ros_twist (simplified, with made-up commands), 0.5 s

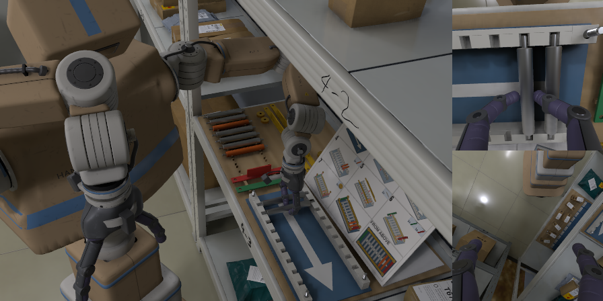R 368 -179 453, 0 0 -100, 0 100 0, 126, tips 0 -74 146, 0 74 147. L 269 424 44, 0 0 -100, -87 49 0, 18, tips 0 16 145, 0 -19 147. Base. Camera 783 -410 1046, -52 57 -64, 74 67 0

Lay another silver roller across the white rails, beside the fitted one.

right_twist: {linear: {x: 0.001, y: 0.001, z: 0.000}, angular: {x: 0.00, y: 0.00, z: 0.00}}
right_gripper: {position: 0.126}
right_thumb: {thumb_x: 0.000, thumb_y: 0.000, thumb_z: 0.000}
right_index: {index_x: 0.000, index_y: 0.000, index_z: 0.000}
left_twist: {linear: {x: -0.013, y: 0.007, z: 0.045}, angular: {x: 0.00, y: 0.00, z: 0.00}}
left_gripper: {position: 0.020}
left_thumb: {thumb_x: 0.000, thumb_y: 0.003, thumb_z: 0.001}
left_index: {index_x: 0.000, index_y: 0.003, index_z: 0.000}
cmd_vel: {linear: {x: 0.000, y: 0.000}, angular: {z: 0.000}}
